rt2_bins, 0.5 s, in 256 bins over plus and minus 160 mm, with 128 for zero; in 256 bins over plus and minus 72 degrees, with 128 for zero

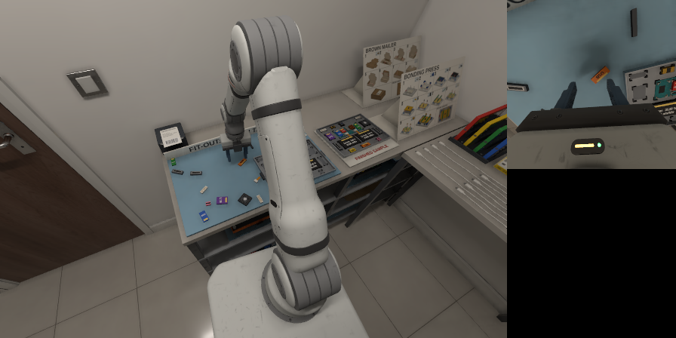R 562 24 58, 0 0 -100, -5 -100 0, 58. Base. Head -17 52. Camera -4 128 697, 59 -18 -78, -29 -96 0

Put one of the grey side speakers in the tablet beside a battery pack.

0 129 223 127 128 128 116 121 128 128 128 128 128
